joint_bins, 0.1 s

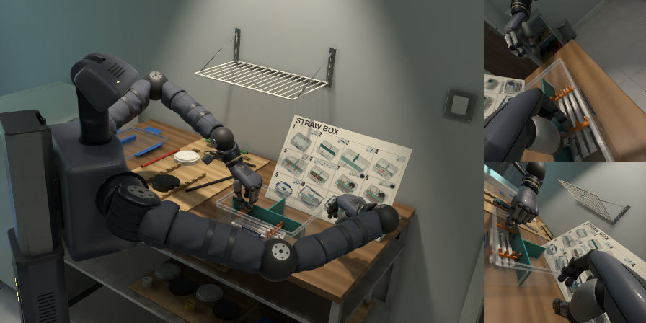R joints 70 37 -51 47 125 -82 -78, 657 -227 916, 9 49 -87, 14 86 50, 26, tips 15 26 124, 24 67 125, 6 67 125, -10 40 66, -22 39 59. L joints 108 32 -115 109 89 -34 16, 498 10 870, 2 -1 -100, -47 88 -2, 0, tips 15 -39 124, 16 -55 125, 7 -45 63, -10 -43 56, -22 -42 51. Torso joints 579. Base. Camera -247 -1222 1705, 46 78 -43, 87 -48 6

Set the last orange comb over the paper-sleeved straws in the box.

128 128 128 128 128 128 128 70 128 128 128 128 128 128 128 128 128 128 128 128 128 128 128 127 128 128 128 127 129 129 0 128 128 128 128 128 128 128 128 128 128 128 128 128 128 128 128 128 128 128
